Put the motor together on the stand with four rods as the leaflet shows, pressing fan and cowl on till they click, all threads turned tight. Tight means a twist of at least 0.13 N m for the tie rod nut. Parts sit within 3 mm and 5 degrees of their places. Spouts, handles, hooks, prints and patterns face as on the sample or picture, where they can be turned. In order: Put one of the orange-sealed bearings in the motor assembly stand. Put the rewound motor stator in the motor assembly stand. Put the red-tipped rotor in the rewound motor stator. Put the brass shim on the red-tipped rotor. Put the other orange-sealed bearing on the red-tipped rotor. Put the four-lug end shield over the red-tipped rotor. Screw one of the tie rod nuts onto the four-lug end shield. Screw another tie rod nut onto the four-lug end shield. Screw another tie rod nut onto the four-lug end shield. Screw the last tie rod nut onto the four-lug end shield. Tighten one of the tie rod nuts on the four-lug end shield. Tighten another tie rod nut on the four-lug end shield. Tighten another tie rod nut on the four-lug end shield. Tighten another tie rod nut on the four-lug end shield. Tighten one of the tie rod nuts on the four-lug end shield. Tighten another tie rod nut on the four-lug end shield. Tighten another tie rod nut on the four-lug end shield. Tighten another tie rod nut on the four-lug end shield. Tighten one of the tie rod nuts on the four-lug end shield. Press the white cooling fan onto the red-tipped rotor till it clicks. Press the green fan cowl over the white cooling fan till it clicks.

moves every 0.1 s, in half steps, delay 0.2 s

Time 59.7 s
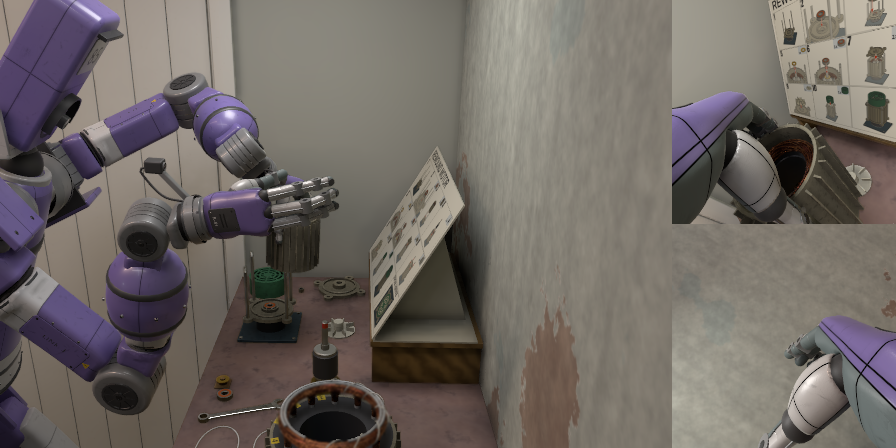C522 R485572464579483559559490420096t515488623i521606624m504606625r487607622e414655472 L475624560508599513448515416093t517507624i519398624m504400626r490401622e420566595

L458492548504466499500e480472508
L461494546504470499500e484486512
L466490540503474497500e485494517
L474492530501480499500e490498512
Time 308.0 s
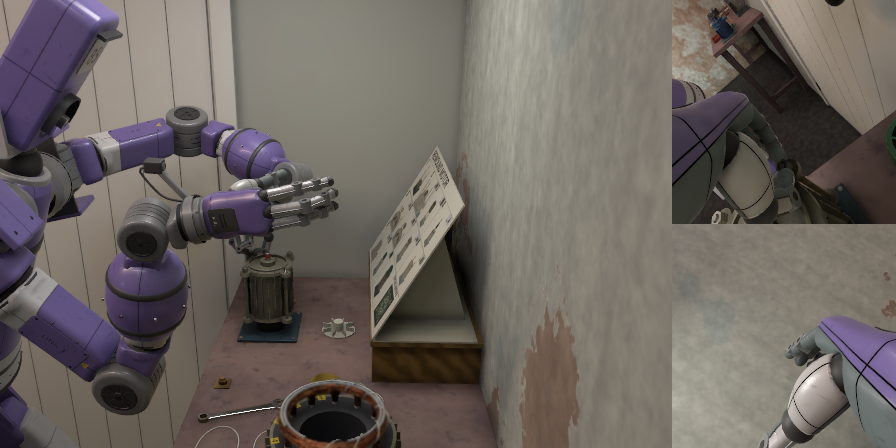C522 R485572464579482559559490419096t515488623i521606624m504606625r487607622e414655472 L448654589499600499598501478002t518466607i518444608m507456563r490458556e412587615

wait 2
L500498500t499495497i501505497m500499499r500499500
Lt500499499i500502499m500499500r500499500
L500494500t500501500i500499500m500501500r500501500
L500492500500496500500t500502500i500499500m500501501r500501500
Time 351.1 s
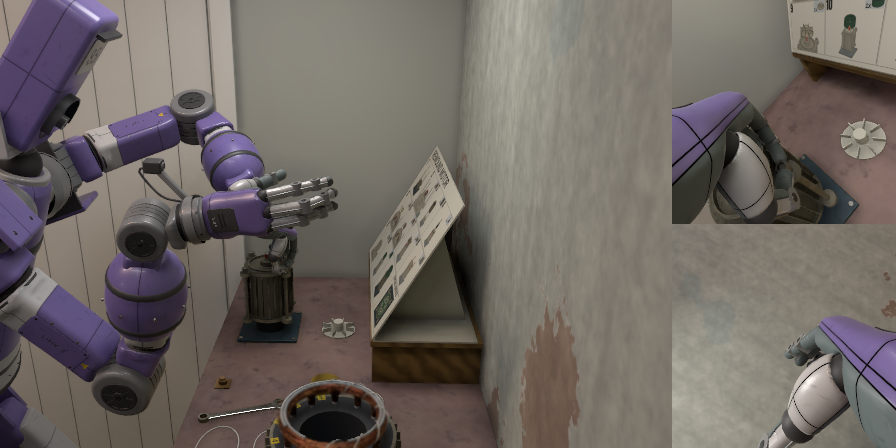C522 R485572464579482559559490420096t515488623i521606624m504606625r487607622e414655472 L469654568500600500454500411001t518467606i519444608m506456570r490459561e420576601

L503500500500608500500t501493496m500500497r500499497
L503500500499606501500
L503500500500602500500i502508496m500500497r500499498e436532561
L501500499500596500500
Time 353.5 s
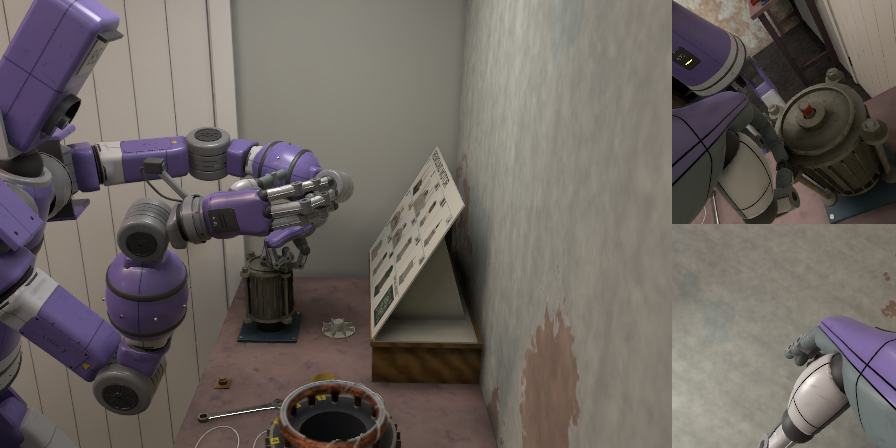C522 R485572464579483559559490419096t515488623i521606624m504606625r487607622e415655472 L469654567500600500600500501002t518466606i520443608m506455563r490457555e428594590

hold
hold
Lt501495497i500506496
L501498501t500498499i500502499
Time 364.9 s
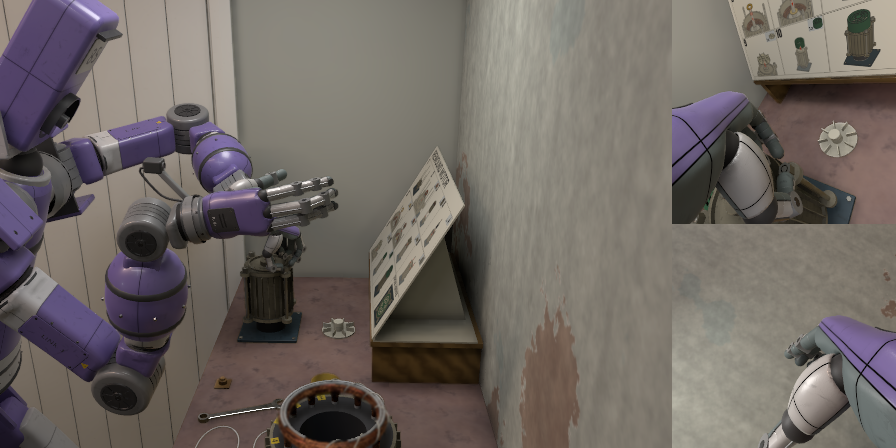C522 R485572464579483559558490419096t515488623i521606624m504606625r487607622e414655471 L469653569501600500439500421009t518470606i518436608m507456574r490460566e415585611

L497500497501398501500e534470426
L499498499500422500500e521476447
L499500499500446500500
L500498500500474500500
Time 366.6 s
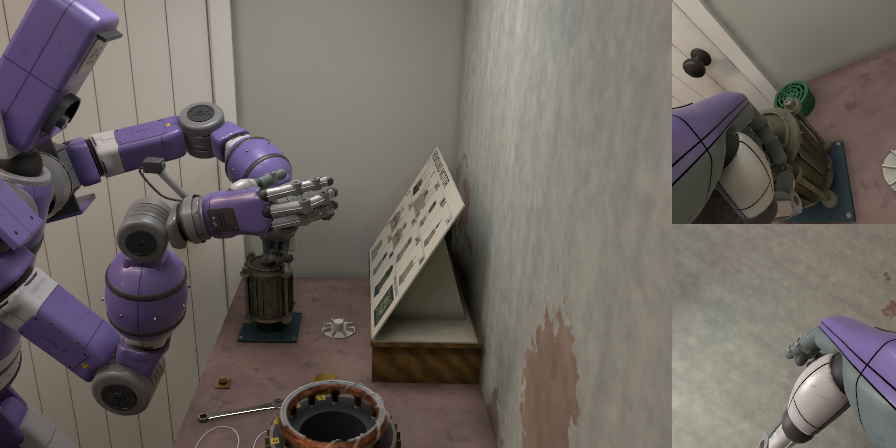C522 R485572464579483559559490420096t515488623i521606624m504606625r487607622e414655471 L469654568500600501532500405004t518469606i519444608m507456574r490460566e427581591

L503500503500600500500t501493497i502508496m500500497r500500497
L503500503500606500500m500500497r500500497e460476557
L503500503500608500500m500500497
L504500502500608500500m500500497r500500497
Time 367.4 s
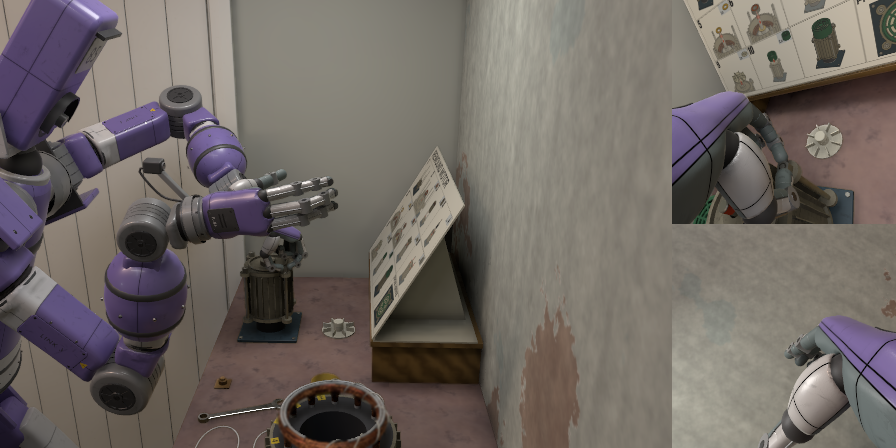C522 R485572464579483559559490420096t515488623i521606624m504606625r487607622e414655471 L469654568500600500410501456001t517466606i520443608m507456567r490460559e410576614

L501502499499596501500
L501502499499584501500m500499498r499499499
Re499500501 L501500499499570501500e489492505
L501500499500564500500
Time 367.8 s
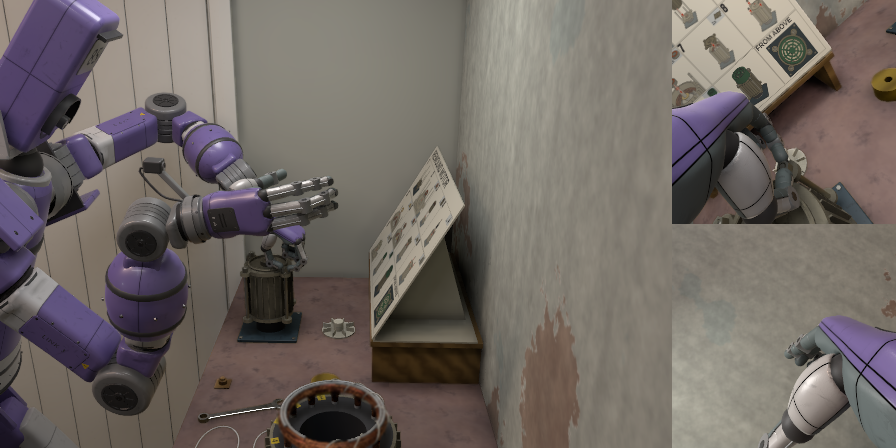C522 R485572464579483559559490420096t515488623i521606624m504606625r487607622e414655471 L470654568500600501404500527001t517466606i520443608m507456564r490458557e398581626

L501500499500564500500
L501500499500566500500
L501500499500568500500
L500500497500576500500
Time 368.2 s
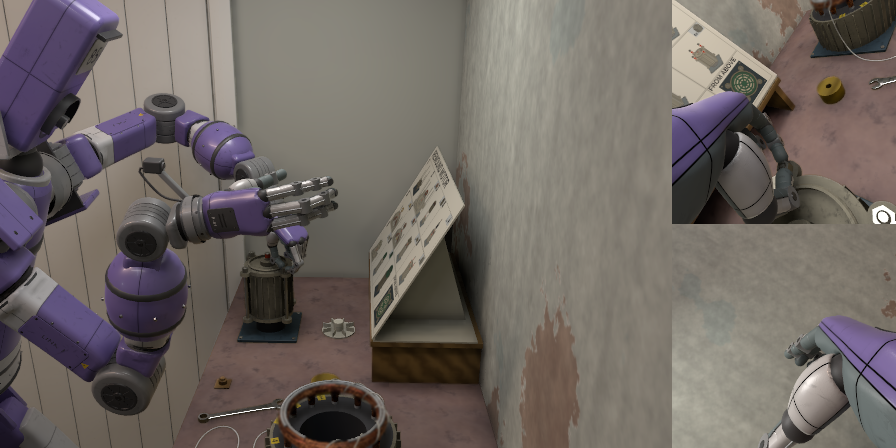C522 R485572464579483559559490419096t515488623i521606624m504606625r487607622e414655471 L470654568499600500428499569002t518466606i520443608m507455563r489458556e397582627

L499500499500588500500
L499500499500598500500
L499502499500606500500e565520444
L499502499500606500500
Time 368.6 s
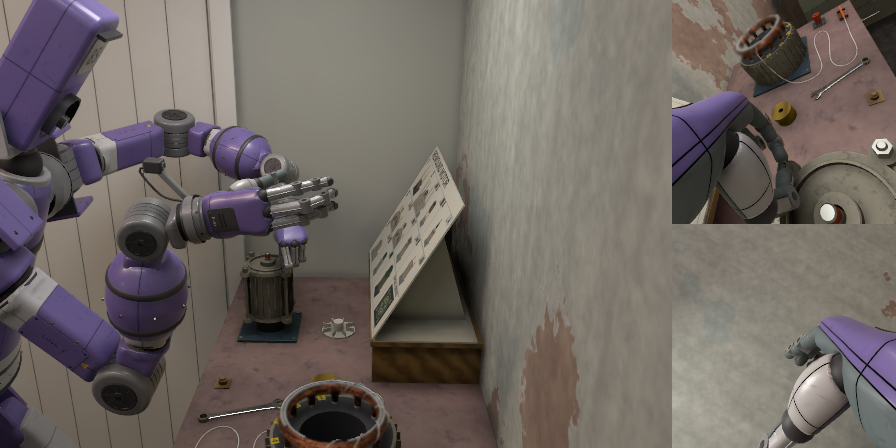C522 R485572464579483559558490419096t515488623i521606624m504606625r487607622e414655471 L470653567500600501479499598001t518466606i520443608m507455563r489458556e402590624

L499502499501608499500
L497502500501610499500e567506414
L497502500503610500500
L496500501503610500500
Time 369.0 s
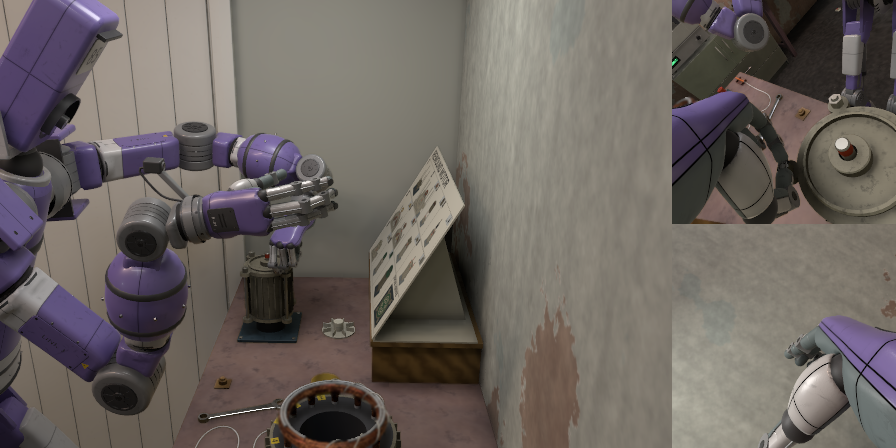C522 R485572464579483559558490419096t515488623i521606624m504606625r487607622e414655471 L470653567501600500554500584001t518466606i520443608m507455563r489458556e417595610

L496500501501608501500e536494427
L497500503503602500500
L497500503503580500500
L499500501503554500500
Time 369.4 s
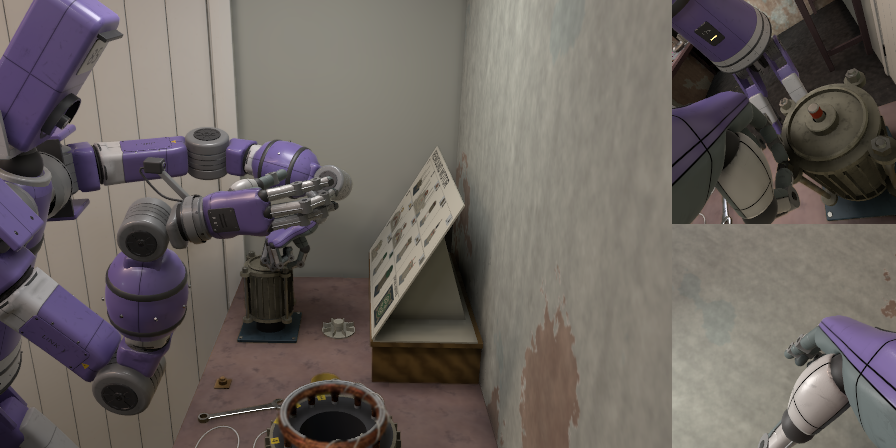C522 R485572464579483559558490419096t515488623i521606624m504606625r487607622e414655471 L469653567500600499598500519002t518466606i520443608m507455563r489458556e427594593

L500500503503528500500
L500500503501508499500
hold
Lt502494497r500499499
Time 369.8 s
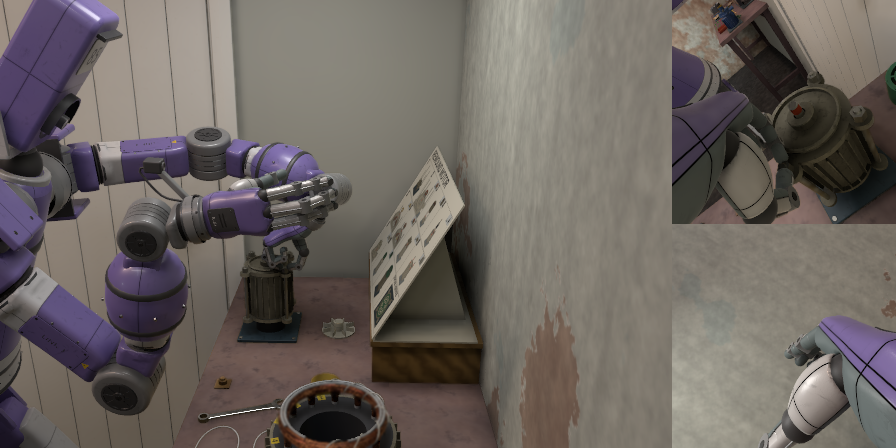C522 R485572464579482559559490420096t515488623i521606624m504606625r487607622e414655471 L469653567500600501599500485002t518466606i520443608m507455563r489458556e429593588

Lt501496498i500505497r500499500
Lt500499500i500501500r500501500
L501498501t500501500i500499500r500501501
L500496500t500502500i500498500
L500494500500492500500t500503500i500498500
L500496500500470500500t500503500i500497500e497496506
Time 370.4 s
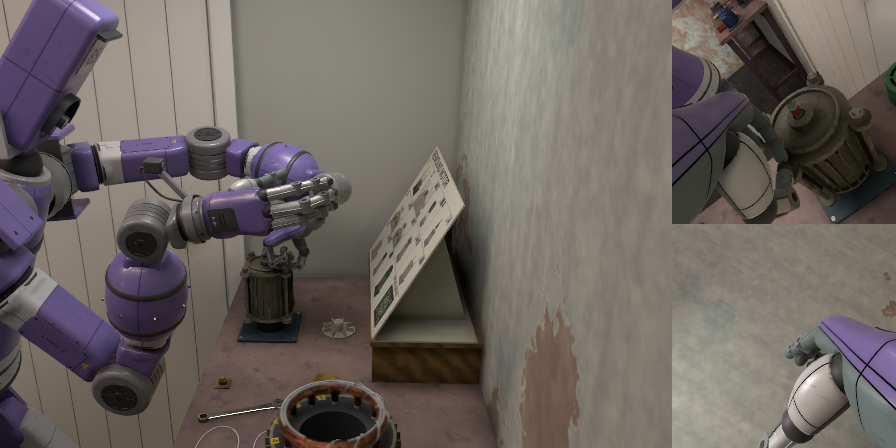C522 R485572464579482559559490420096t515488623i521606624m504606625r487607622e414655471 L469653567500600501599500486003t517467606i520442609m507455563r489458556e429593588

L501500499499444499500t500503500i499494499m500501505r500501504
L503500500499418499500t500501500m500501506r500501505
L503502500499400501500m500500506r501502506e477508552
L503500500500392500500i499499500m500500506r501501505
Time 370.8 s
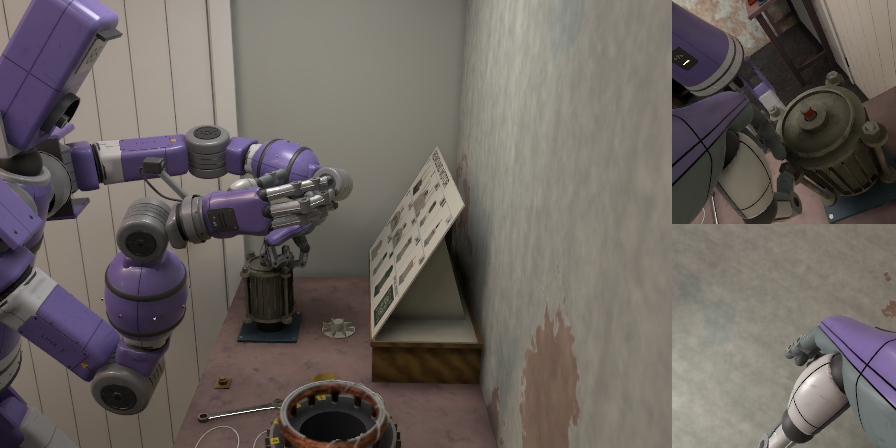C522 R485572464579482559559490420096t515488623i521606624m504606625r487607622e414655471 L469652567501600501599499515008t517470606i519437608m507456566r489459559e428593590

L503498500499390499500i499500500m499500505r500500504
L501498501499390499500e440494590
L501500501499392499500m500500502
L501498501499390499500r500500501e426484582
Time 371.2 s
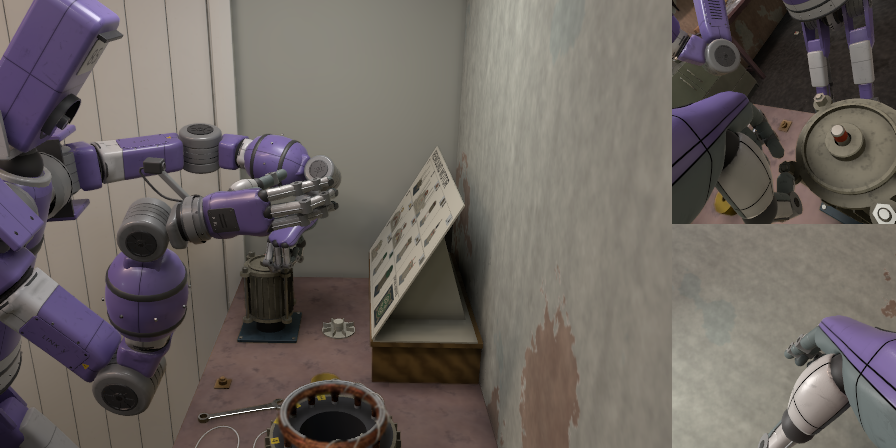C522 R485572464579483559559490420096t515488623i521606624m504606625r487607622e415655471 L470653567500600501559499581009t517470606i518436608m506456573r490460565e421594604

L503498503497392497500
L501498501497396497500e432476556
L499500501499404499500
L499498501500418497500e458454523
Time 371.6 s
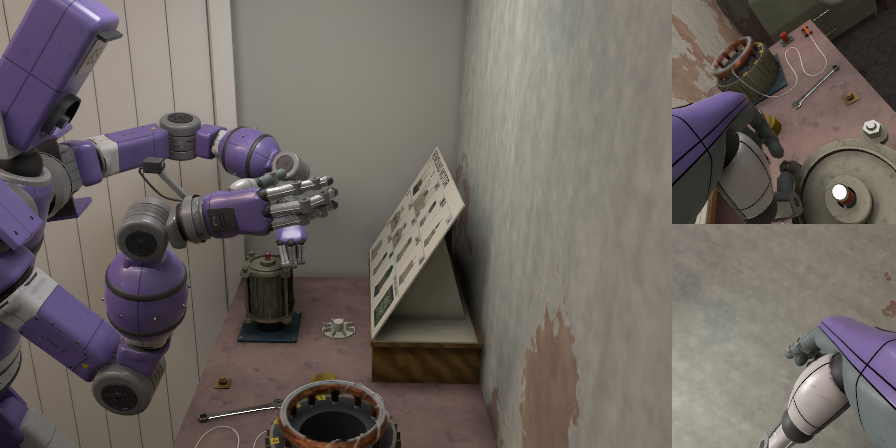C522 R485572464579482559559490420096t515488623i521606624m504606625r487607622e414655471 L470653568499600501481499598009t517470606i518436608m506456574r490459566e406591621

L500498500500428497500
L500500500499434499500
L497504500499436501500e487488507
L497498500499434501500e491516511
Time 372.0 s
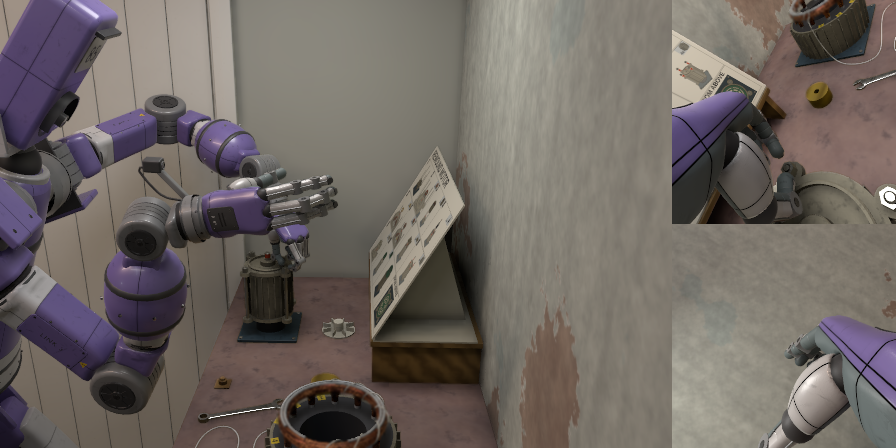C522 R485572464579482559559490420096t515488623i521606624m504606625r487607622e414655471 L470652568500600501430499571009t517470606i518436608m507456574r490459566e397582626

Re506502500 L499500501500432500500e497532508
L501498501500422497500e510540499
L501498501500406497500
L500500503499394499500
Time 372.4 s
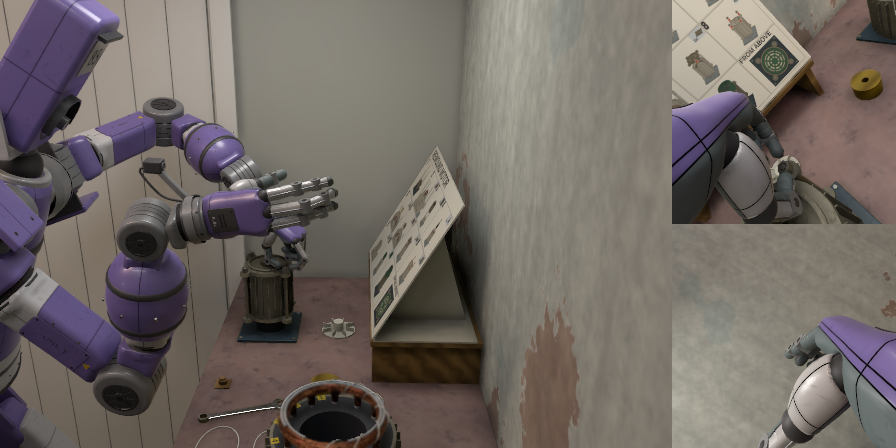C522 R485572464579482559559490419096t515488623i521606624m504606625r487607622e415655471 L470653568499600501404499529009t517470606i518436608m507456574r490459566e396584628

L499502501500392500500
L500500500501390499500e575498437
L499500499503392500500e576486426
L497502500501392501500e570488420
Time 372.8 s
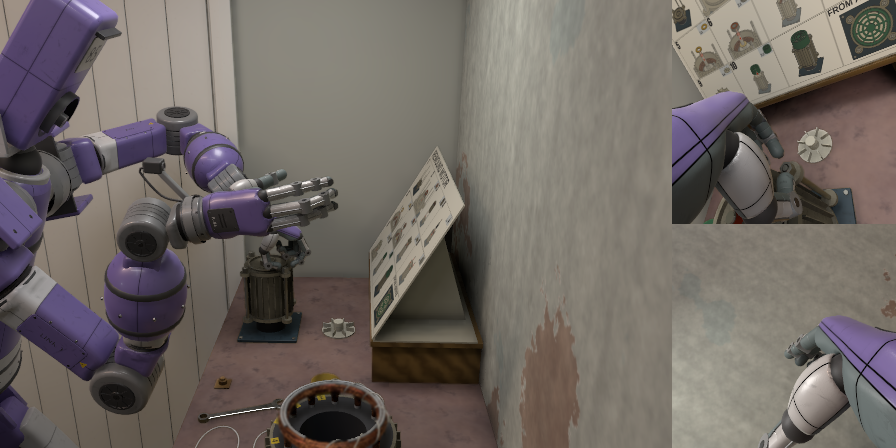C522 R485572464579483559558490419096t515488623i521606624m504606625r487607622e413655472 L470652569500600499411500454009t517470606i518436608m507456574r490459566e405588622

L496500498501390501500e562490420
L496502498501392501500e553480417
L497500497501390501500e542464419
L499498496501406501500e530472433
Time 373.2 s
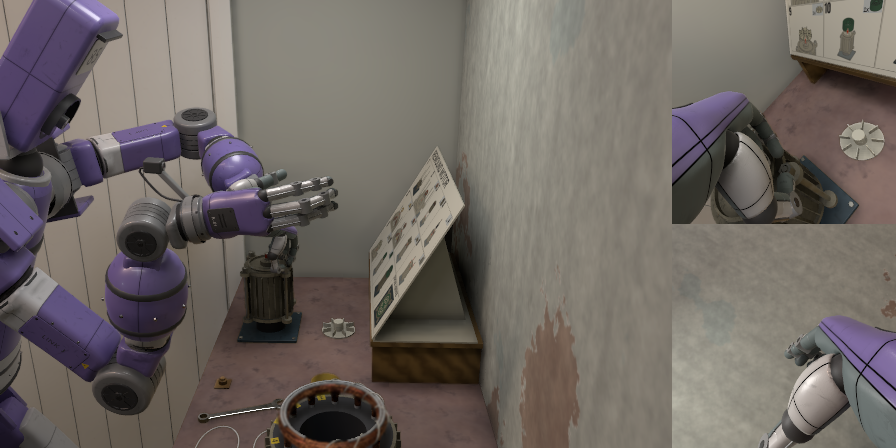C522 R485572464579483559558490419096t515488623i521606624m504606625r487607622e414655472 L469653568500600500471500404009t517470606i518436608m507456574r490459566e419586606

L499500496500426500500e521484450
L501498499500454500500e509484469
L500500500500480500500
hold
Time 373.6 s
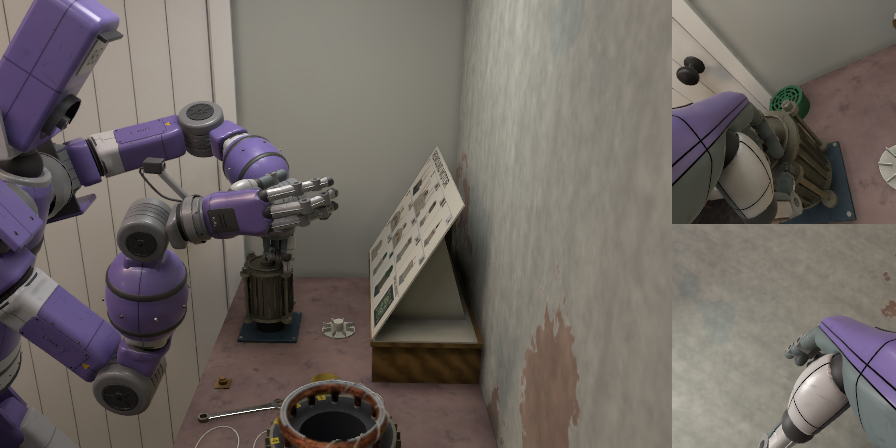C522 R485572464579482559558490419096t515488623i521606624m504606625r487607622e415655472 L469652568501600501533500406009t517470606i518436608m507456574r490459566e426581592

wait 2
Lt500495500i500505500
L501502501
L500504500i501505500
L500504500t500501500i501505500
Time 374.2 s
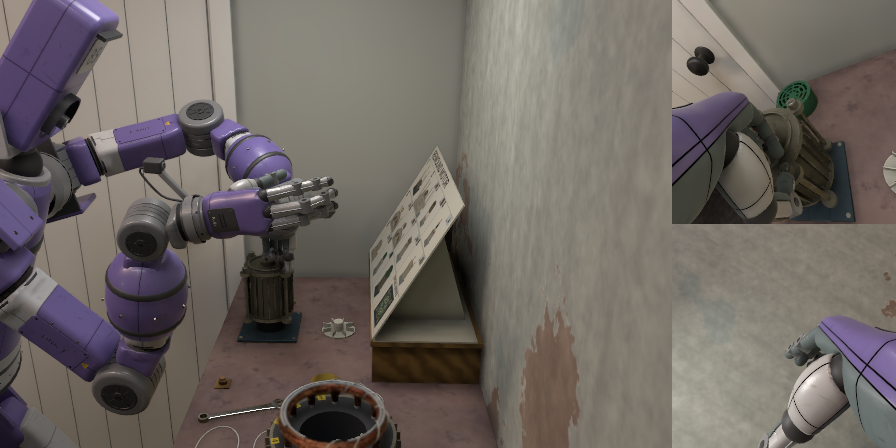C522 R485572464579482559559490420096t515488623i521606624m504606625r487607622e414655472 L469653568500600501538500407008t517469606i518436608m507456574r490459566e427580590

L499504501t500503500i500505500
L499504501500504500500i500505500
L500502500500524500500t500499499i500501499
L501500501500548500500t501495498i501503498m500500498r500500498
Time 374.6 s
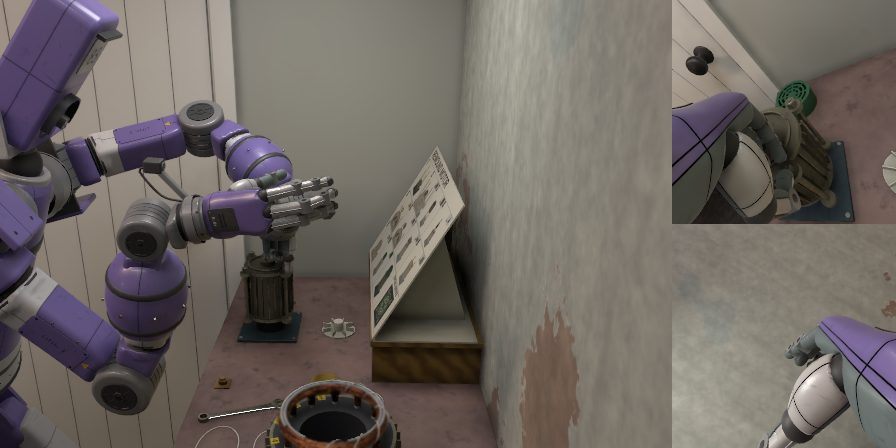C522 R485572464579482559559490420096t515488623i521606624m504606625r487607622e414655472 L469653568500600501537500407003t517468606i519443608m507456574r490459566e427580590

L501500501500574500500t501494498i501504497m500500497r500500497e482478528
L503500503500594500500t500494498i501505497m500500497
L503500503500606500500t500494498i501507497m500500497r500500497e460476557
L503500503501606501500t501493497m500500497r500500497
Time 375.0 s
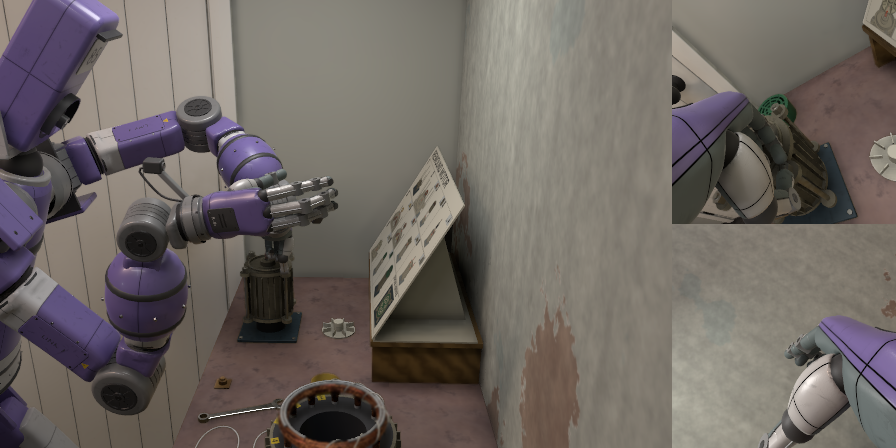C522 R485572464579482559559490420096t515488623i521606624m504606625r487607622e414655471 L469653568501600501505501400002t518467606i519444608m507456572r490459564e424578594

L501502501500606503500i501508496m500500497
L503502500499608501500t501492496m500500497r500499497
L503502500499610501500e430526586
L503502500500608500500m500500497r500499497e429542582
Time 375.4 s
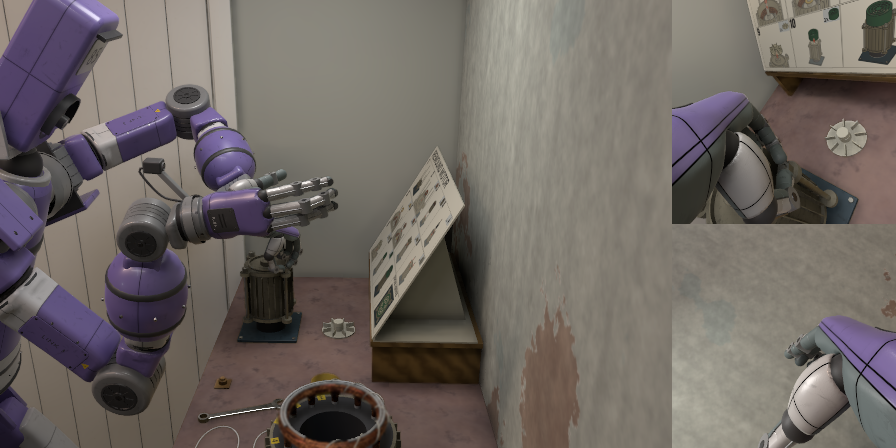C522 R485572464579482559559490420096t515488623i521606624m504606625r487607622e414655471 L469653568500600501433500426002t518467607i518444608m507456569r490459561e415574608

L501502499500600500500
L501502499500594500500m500500497r500499498
L500502500499588501500
Re500502500 L500502500499576501500e483494511
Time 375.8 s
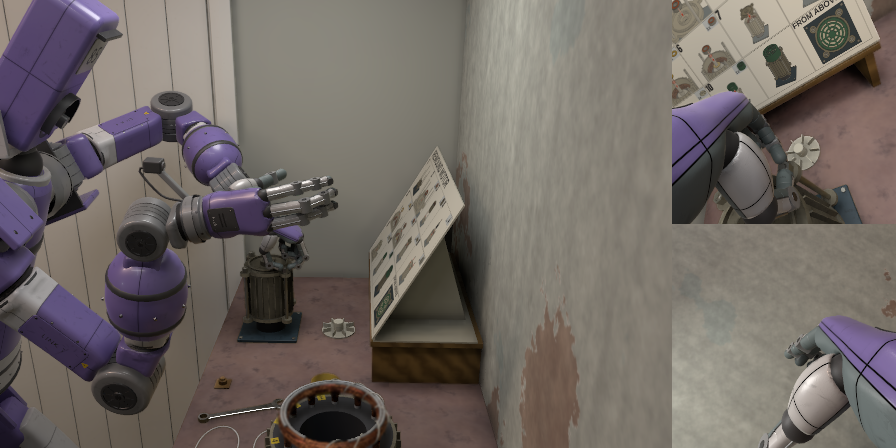C522 R485572464579482559559490420096t515488623i521606624m504606625r487607622e414655471 L470653568500600501400500496001t518466607i518444608m507456565r490458558e401580623

L500502500499566501500m500499499r500499499
L500502500500564500500
L500502500500564500500
L500502500500564503500
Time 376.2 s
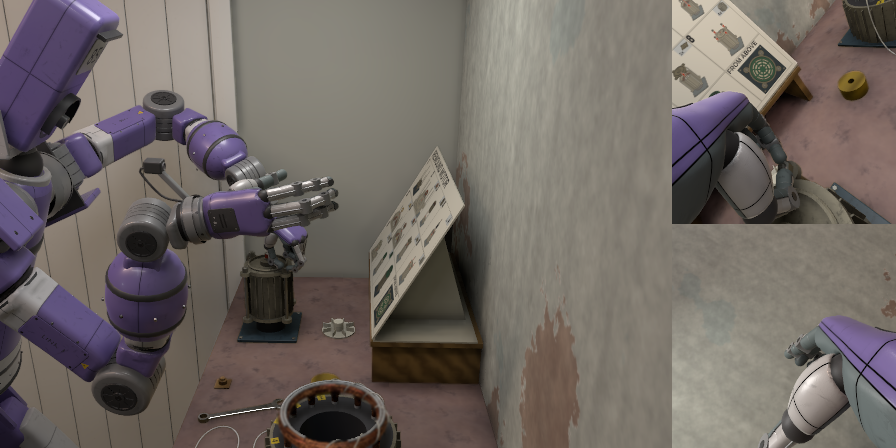C522 R485572464579483559559490420096t515488623i521606624m504606625r487607622e414655471 L470653568500600501415500553001t518466606i518443608m507456563r490457556e396580627

L501502499500570503500
L501502499500582500500
L499500499499596501500
L499502499500602503500e564524448
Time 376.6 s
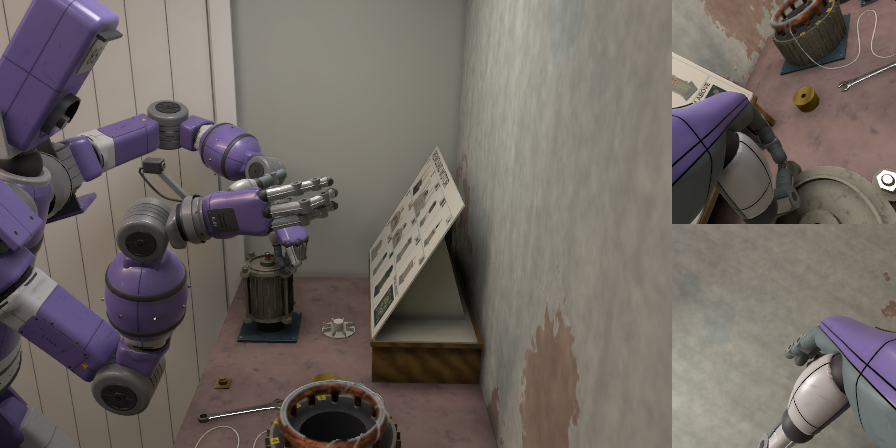C522 R485572464579483559559490419096t515488623i521606624m504606625r487607622e414655471 L470653568500600501450499586002t518466606i518443608m507455563r490457556e399587626

L499502499500606503500
L499502499500608500500
L497502500500608500500e569508416
L497502500501610501500
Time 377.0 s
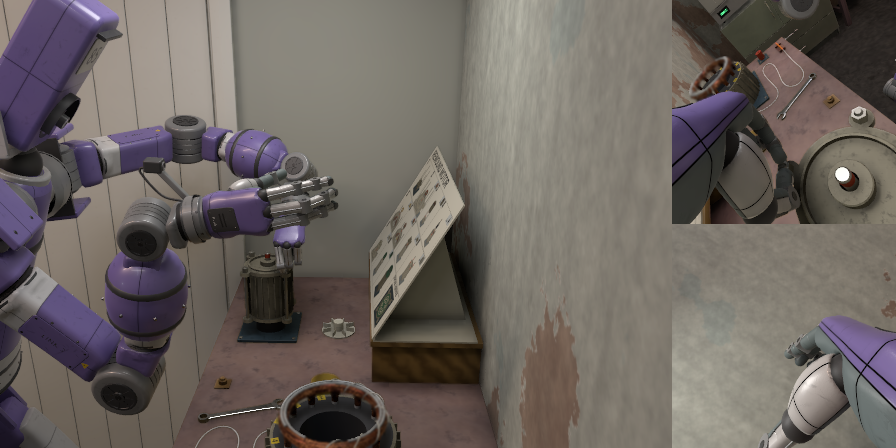C522 R485572464579482559558490419096t515488623i521606624m504606625r487607622e414655471 L470653567500600501522499598002t518466606i518443608m507455563r490457556e412593616

L497502500501610501500
L497502500501608501500e542498422
L497502503503606500500
L499500501503588500500
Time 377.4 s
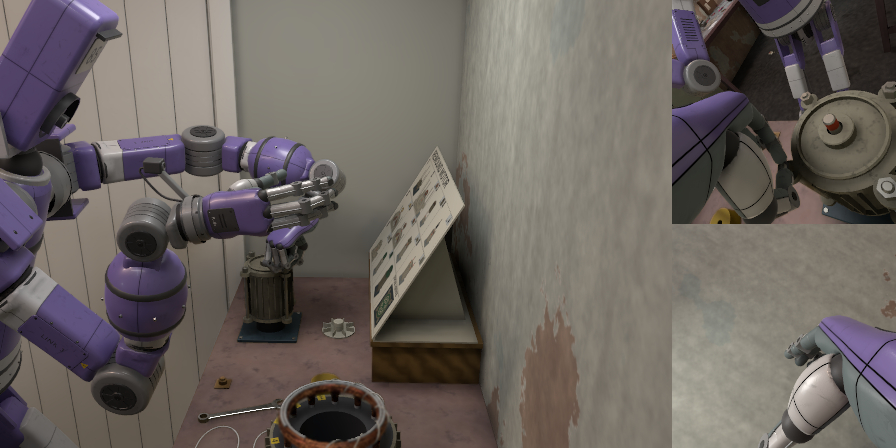C522 R485572464579482559558490419096t515488623i521606624m504606625r487607622e414655472 L469653567500600500585500553002t518466606i518443608m507455563r490457556e425595598

L499500501501564501500
L499500501500534500500e505492490
hold
hold
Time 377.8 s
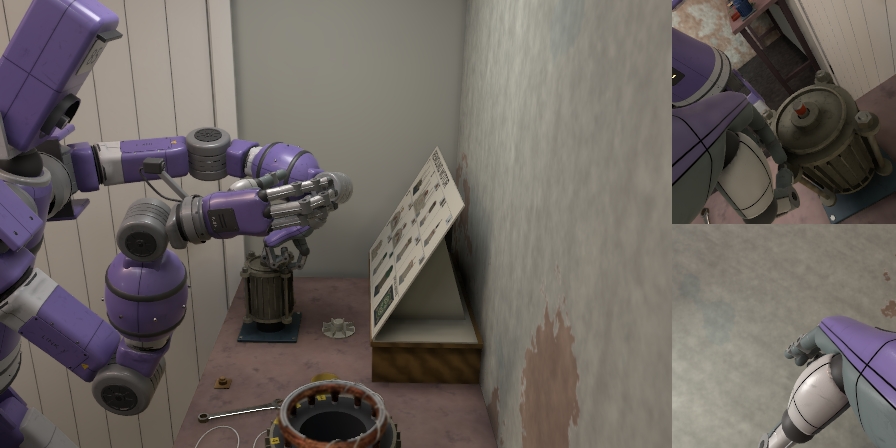C522 R485572464579482559559490419096t515488623i521606624m504606625r487607622e414655471 L469653567500600500600500491002t518466606i518443608m507455563r490457556e429594588

Lt500495497i501507496
L500498500t500498499i500502499
L500496500t500501500i500499500
L500494500500496500500t500502500
L500496500500478500500t500503500i500498500
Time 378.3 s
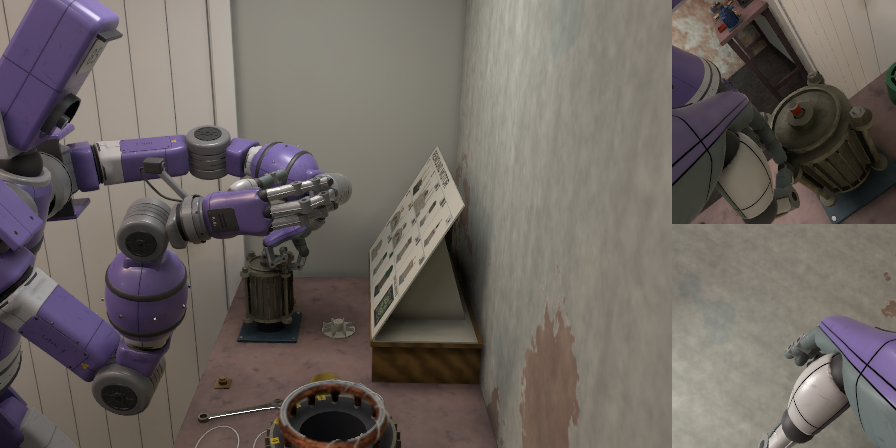C522 R485572464579482559559490420096t515488623i521606624m504606625r487607622e414655471 L469653567500600501599500486002t517466606i518443608m507455563r490457556e429593588

L503498500500456500500t500505501i499493500m500501503r500501502
L503500500500428500500t500503500m500501507r500501505e488504525
L503502500499408499500t500501500m500502507r500501505
L503500500499400499500m500500506r500501505
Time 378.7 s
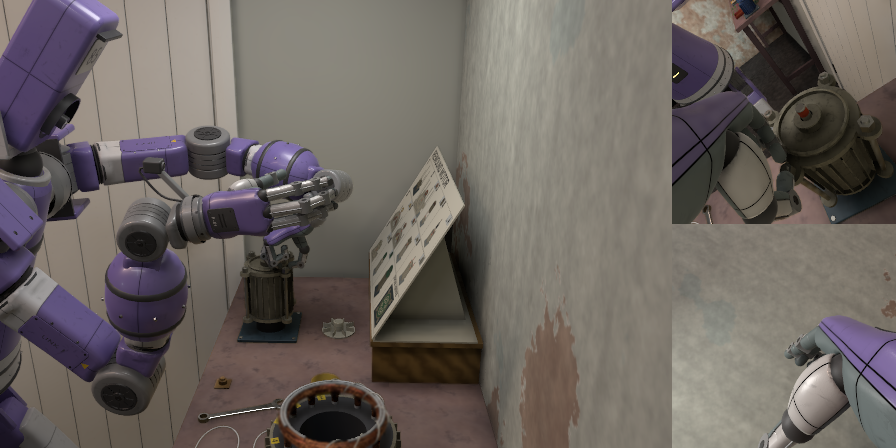C522 R485572464579482559559490420096t515488623i521606624m504606625r487607622e414655471 L469652567500600501600500503006t517470607i518440608m507455563r490457556e429593589

L501500501500398500500m500500505r500501505e458500575
L501500501500396500500r500501504
L501500501499396499500r500501503e440492585
L501498501497396497500
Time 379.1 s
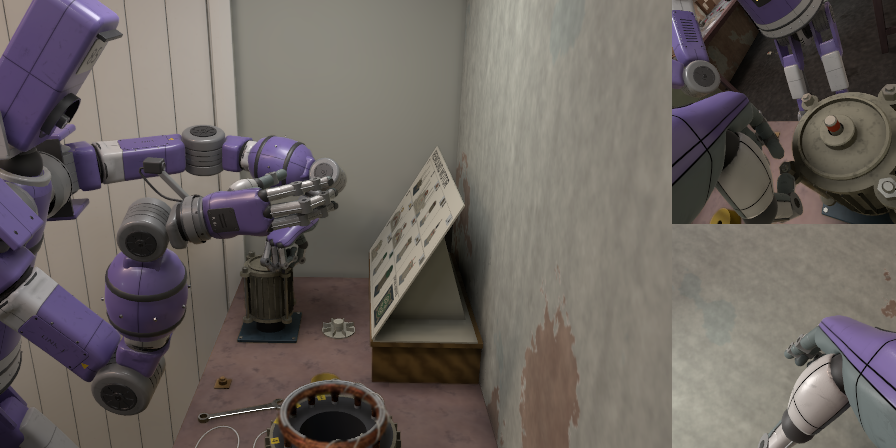C522 R485572464579483559559490420096t515488623i521606624m504606625r487607622e414655471 L470653567500600501574499568009t517471607i517436608m507457572r490459563e423594602

L503498503499394499500e426484576
L501500501499396499500
L500500503499400499500e434474552
L499500501497408497500
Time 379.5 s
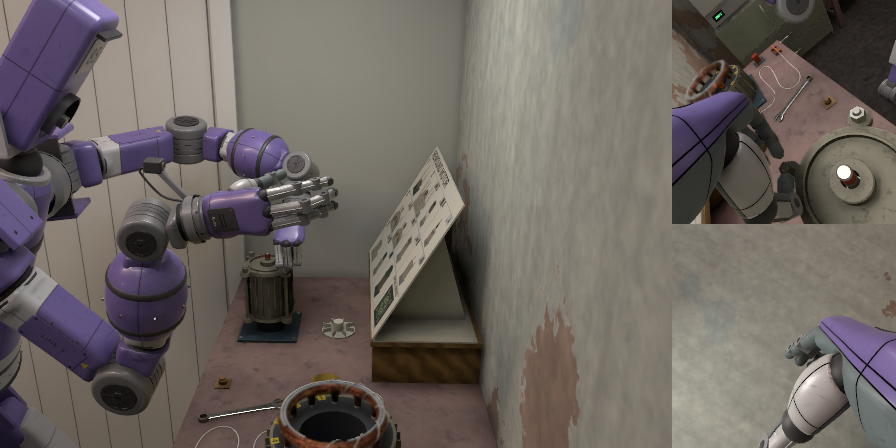C522 R485572464579482559559490420096t515488623i521606624m504606625r487607622e414655471 L470653568500600502505498600009t517471607i517436608m507457574r490459566e409592618

L499498501500420497500
L499500501499428499500e479460509
L499500499499430499500e486470505
L497500500499432501500e488498508
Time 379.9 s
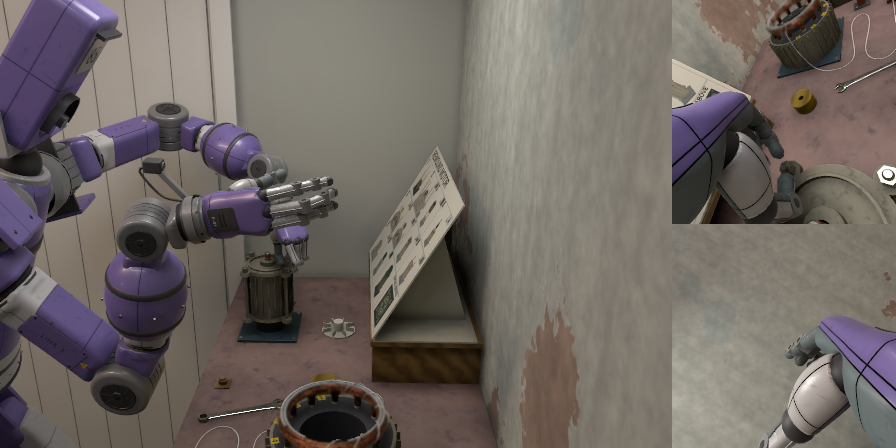C522 R485572464579482559559490420096t515488623i521606624m504606625r487607622e414655471 L470653568500600501441499581009t517471607i517436608m507457574r490459566e398586627

Re506502500 L499500501500430500500e496524507
Re501500501 L500500503500420500500e506540503
L501496501500408497500
L501500501500400497500
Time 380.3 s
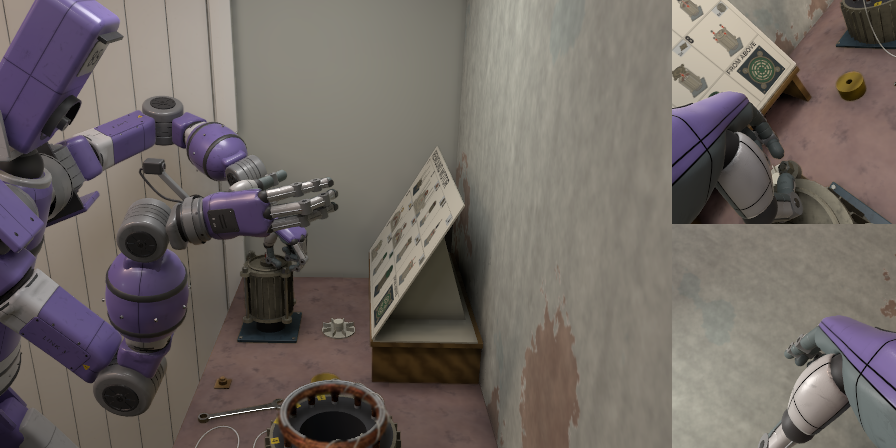C522 R485572464579483559559490420096t515488623i521606624m504606625r487607622e415655471 L470653568499600501409499542009t517471607i517436608m507457574r490459566e396585628

L500500500500398497500
L500500500500394500500e571494441
L499500501500396500500
L499500499503414500500e560488438
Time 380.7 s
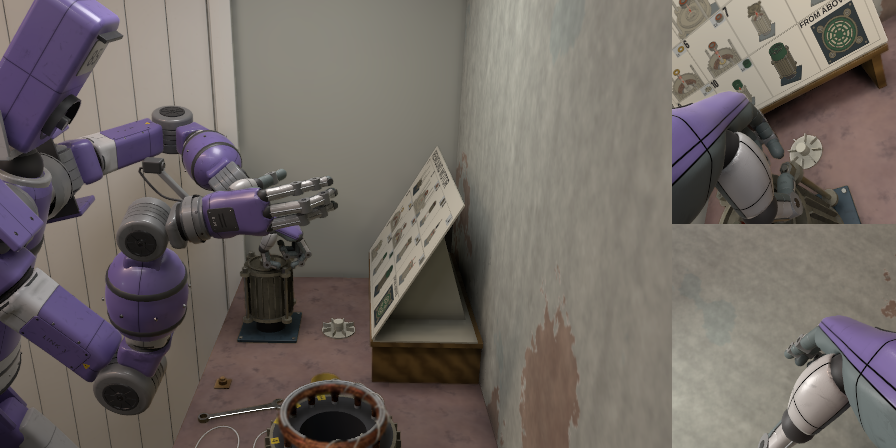C522 R485572464579483559558490419096t515488623i521606624m504606625r487607622e415655472 L470653569500600500404500473009t517471607i517436608m507457574r490459566e403588623

L496504498501436501500
L499500499501464501500
hold
hold
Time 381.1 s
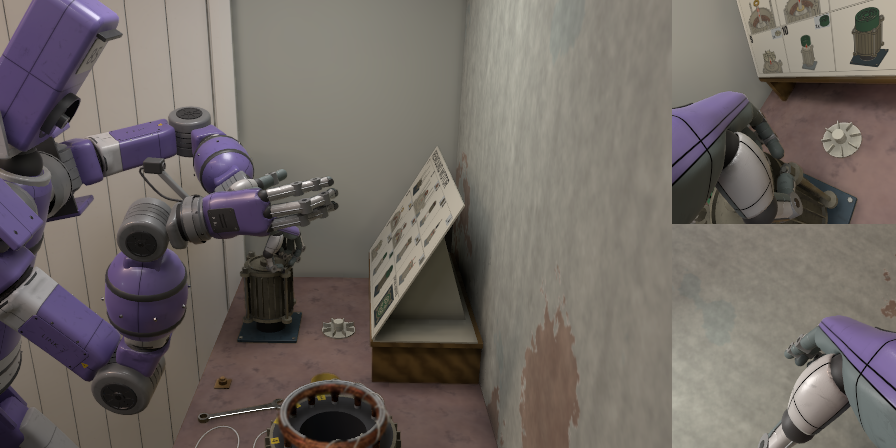C522 R485572464579482559558490419096t515488623i521606624m504606625r487607622e414655472 L469652568501600500438501421009t517471607i517436608m507457574r490459566e415587611

hold
L500502500500500500500t500498500i500503500
L500502500500498500500t500495500i501506500
L499504501500496500500
L500504500500496500500i501506500
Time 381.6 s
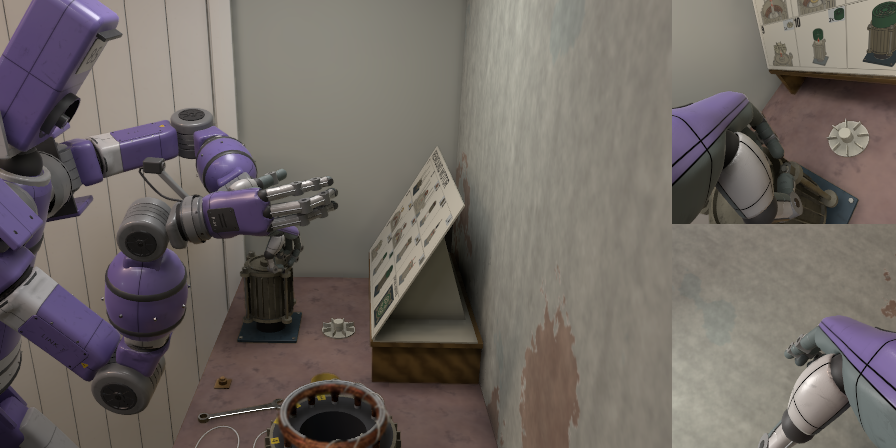C522 R485572464579482559559490420096t515488623i521606624m504606625r487607622e414655472 L469653568500600501443501418009t517470607i518436608m507457574r490459566e416587610

Lt500499500i501506500
L501502501t500503500i500506500
L501504501500520500500t500500499i500502498
L500504500500544500500t501497498i501503497m500500498r500500498
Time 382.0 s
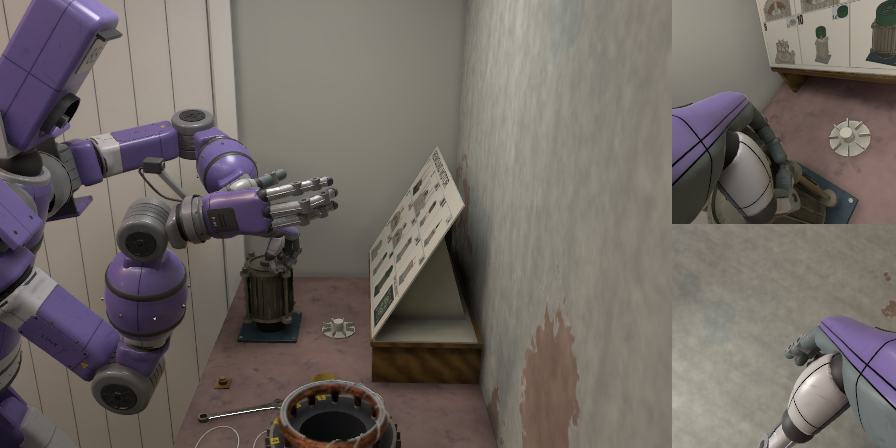C522 R485572464579482559559490420096t515488623i521606624m504606625r487607622e414655472 L469653568500600501445501416001t517466607i519443609m507457574r490459566e417588609

L500502500500572500500m500500497r500500497e456492547
L503500500500592500500t500495498i501505498
L503500500500600500500t500495498i501506497m500500497r500500497
L503502500500600500500i501507497m500500497r500500497e433506555
